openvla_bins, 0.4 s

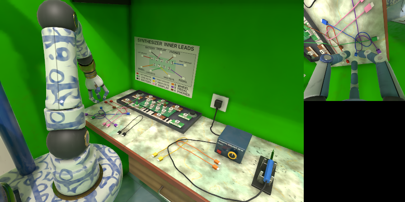R -288 -13 944, 9 76 64, -100 8 5, 24, tips 0 -20 147, 17 10 146, -17 10 147. Base. Camera 1427, 3 -88 -47

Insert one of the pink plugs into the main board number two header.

142 136 114 95 197 186 31 128 130 127 125 127 127 131 126 127 128 128 128
